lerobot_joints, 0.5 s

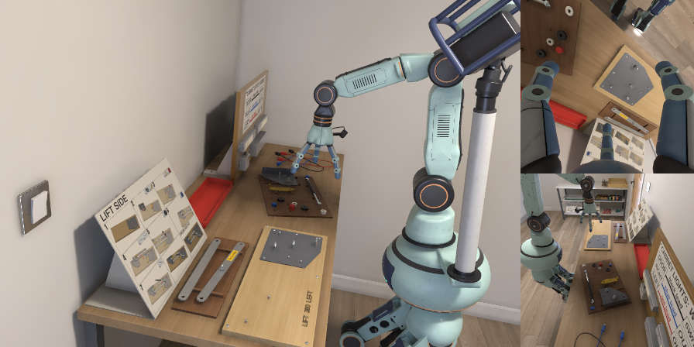R joints 10 -7 115 2 63 -101, 342 -57 252, 0 0 -100, 0 100 0, 142, tips 0 -82 147, 71 41 147, -71 41 147. Torso joints 268. Base. Camera 424 1360 784, 6 -92 -38, -99 -11 9
{"j1.pos": 9.9, "j2.pos": -6.8, "j3.pos": 115.4, "j4.pos": 1.7, "j5.pos": 63.1, "j6.pos": -100.5, "grip.pos": 100, "thumb_x.pos": 0.0, "thumb_y.pos": -81.8, "thumb_z.pos": 146.7, "index_x.pos": 70.7, "index_y.pos": 40.8, "index_z.pos": 146.7, "middle_x.pos": -70.7, "middle_y.pos": 40.7, "middle_z.pos": 146.7, "t1.pos": 268.0, "forward.pos": 0.0, "left.pos": 0.0, "turn_left.pos": 0.0}

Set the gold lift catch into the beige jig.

{"j1.pos": 9.9, "j2.pos": -7.0, "j3.pos": 115.6, "j4.pos": 1.6, "j5.pos": 63.2, "j6.pos": -100.5, "grip.pos": 100, "thumb_x.pos": 0.0, "thumb_y.pos": -81.8, "thumb_z.pos": 146.7, "index_x.pos": 70.7, "index_y.pos": 40.7, "index_z.pos": 146.8, "middle_x.pos": -70.7, "middle_y.pos": 40.7, "middle_z.pos": 146.8, "t1.pos": 267.8, "forward.pos": 53.8, "left.pos": -7.5, "turn_left.pos": -5.3}
